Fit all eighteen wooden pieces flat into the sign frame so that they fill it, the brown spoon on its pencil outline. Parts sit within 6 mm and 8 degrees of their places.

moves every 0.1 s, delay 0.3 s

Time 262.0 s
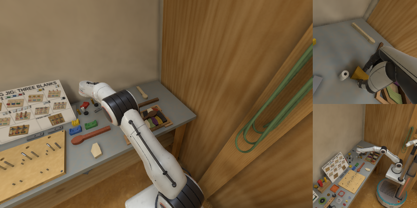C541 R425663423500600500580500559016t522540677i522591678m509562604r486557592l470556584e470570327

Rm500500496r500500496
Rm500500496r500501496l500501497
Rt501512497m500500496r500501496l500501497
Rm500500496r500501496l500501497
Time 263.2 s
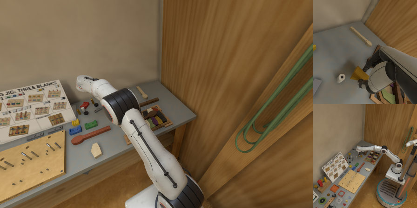C541 R426651423499600501581500559015t521541676i522591678m509564590r485560580l469559573e473565325

R560495482497504506500
R561498481497504506500
R560501481496504505500
R556503482497504504500
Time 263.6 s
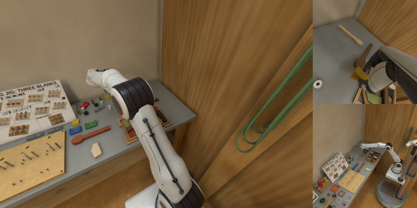C541 R447646416491600497583509555015t521541676i522591678m509564589r486561580l469559572e488550316

R544507486498504503500
R528510491498503502500
R513513496
R504515498
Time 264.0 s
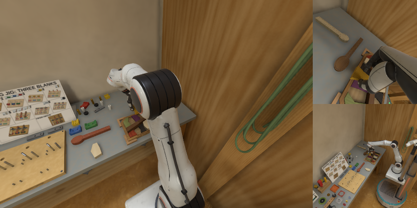C541 R469648408482598494585518550015t521541676i522591678m509564589r486561580l469559572e501541307

R501514498
R500509499
R501504500
R501502500
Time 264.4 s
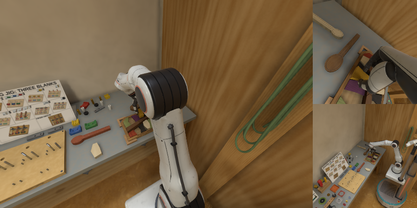C541 R472654407482598493585519548015t521541676i522591678m509564589r486561580l469559572e502541308

hold
hold
hold
hold
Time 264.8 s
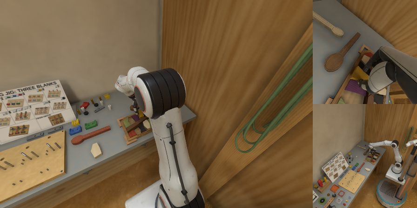C541 R472656407482598493585519548015t521541676i522591678m509564589r486561580l469559572e502542309

hold
R500498499
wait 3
R502500497
R503501495500501500500
R503501495
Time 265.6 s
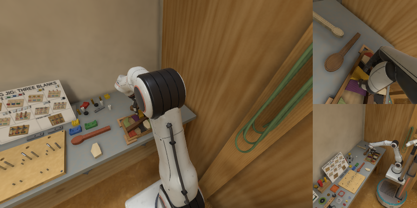C541 R472655407482598493585519548015t521541676i522591678m509564589r486561580l469559572e502541309

R502501496
R501502498
R501504499
R501504499
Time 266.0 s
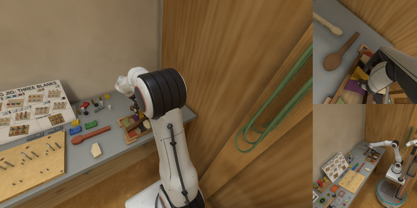C541 R473656406482598493586519548015t521541676i522591678m509564589r486561580l469559572e502541308

hold
R503500500500498500500
R505499501500496501500
R506499501501497501500
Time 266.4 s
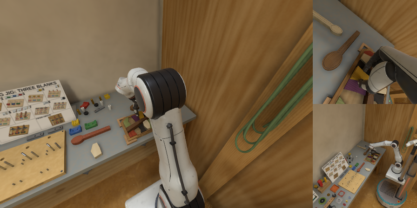C541 R473658406482598493586519548015t521541676i522591678m509564589r486561580l469559572e502541308

R504499500501498500500
R501500499502499497500
R498500499503500493500
R497501498503500492500
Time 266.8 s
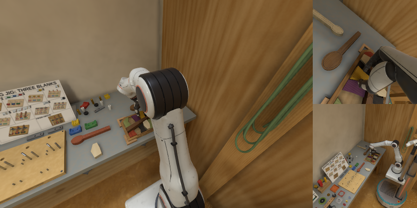C541 R475658406482598493584519552015t522541676i522591678m509564589r486561580l469559572e503541308

R497501497503500492500
R497502497504500492500
R497501498504500493500
R498500499502500496500
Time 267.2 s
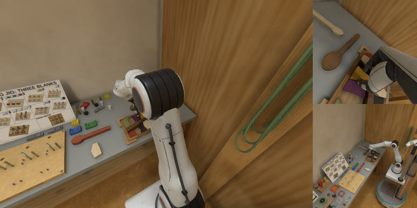C541 R474659406492600497585508552015t522541676i522591678m509564589r486561580l469559572e500542308

R500500500t501509498i501491498
Rt500503499i500497499
Rt500499500i500501500
Rt500499500
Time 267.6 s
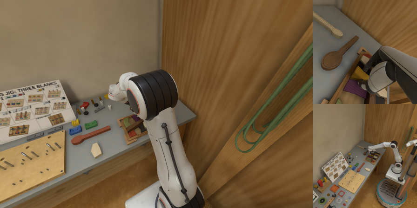C541 R473659406499600500585500552015t522541676i522591678m509564589r486561580l469559572e497543309

Rt500499500i500502500
Rt500498500i500503500
Rt500497500i500504500
Rt500499500i500504500
hold
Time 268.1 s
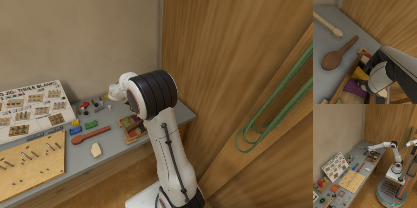C541 R473659406499600500585501552019t522538676i522593678m509564589r486561580l469559572e497543309

hold
hold
R501492500
R500485499r501500500l499500500
R496480494500499500500m500499506r501497504l500498503
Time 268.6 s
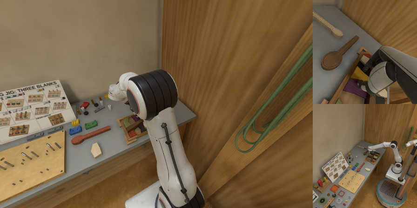C541 R473659406499600500585501552022t521537676i522596678m509564589r486561580l469559572e497543309

R489480486t500497500i500503500m500499508r501496505l501496505
R475485472500498500500t500491500i500508500m500500508r499498508l502498508
R463493459500497500500t500491500m500501506r499499506l501499505
R457498452500497499500m500499508
